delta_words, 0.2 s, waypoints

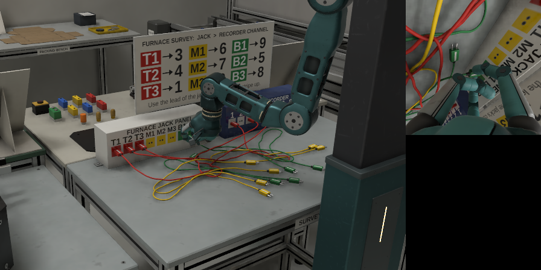R -18 673 1561, -40 72 56, -42 -69 59, 25, tips 0 30 107, 6 3 145, -22 13 155. Base. Camera 730, 1 39 92, 100 -3 0

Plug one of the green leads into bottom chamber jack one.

R left 4 down 6 near 1 ccw 3 close 15t500499500i492495494m515491494 B500500500
